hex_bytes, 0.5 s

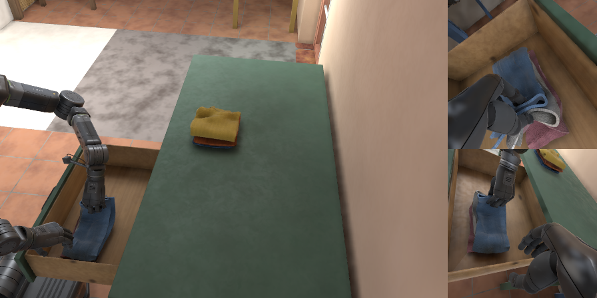R -495 1036 663, -7 100 6, 67 0 74, 43, tips 15 18 125, 21 76 125, 4 75 125, -12 75 122, -27 78 110. L -465 1163 923, -9 97 21, 6 -21 98, 7, tips 17 -33 125, 22 -54 127, 8 -55 125, -12 -52 120, -27 -49 109. Base. Camera 1878, 1 68 73, 100 -2 0

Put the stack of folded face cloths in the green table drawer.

8008008008008008009078008008008008008008008008008008008008008008007E984A8A86427F67C4FFF800800800800800800800800800800800800800800800800800800
